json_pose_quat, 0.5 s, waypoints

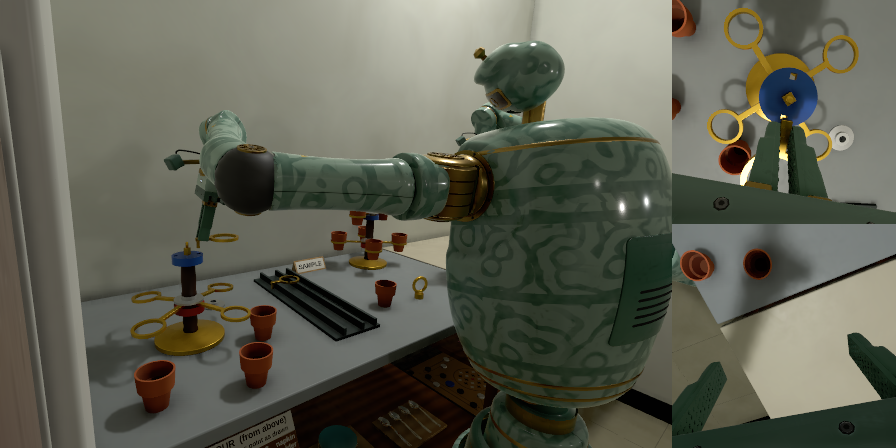R 453 -298 317, 1 0 -100, 100 0 1, 110. L 417 565 227, 2 21 -98, 100 -2 1, 9. Base. Camera -361 701 408, 85 -49 -20, -49 -87 4
{"right": {"position": [0.453, -0.298, 0.317], "rotation": [0.004, 0.706, 0.708, 0.003], "gripper": 0.110}, "left": {"position": [0.417, 0.565, 0.227], "rotation": [0.071, -0.710, -0.696, -0.081], "gripper": 0.009}, "base": [0.000, 0.000, 0.000]}

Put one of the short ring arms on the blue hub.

{"right": {"rotation": [0.003, 0.705, 0.709, 0.001]}, "left": {"position": [0.417, 0.565, 0.209], "gripper": 0.000}, "base": [0.000, 0.000, 0.001]}
